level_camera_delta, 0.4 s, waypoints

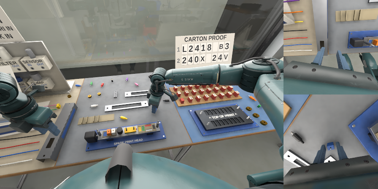R 72 482 377, 0 100 0, -36 0 -93, 34. L -332 377 190, 0 100 0, 99 0 -13, 39. Base. Head -8 45. Camera 1301, 0 71 71, 100 0 0

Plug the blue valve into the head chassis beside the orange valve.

R500499500500500500466 B500500500
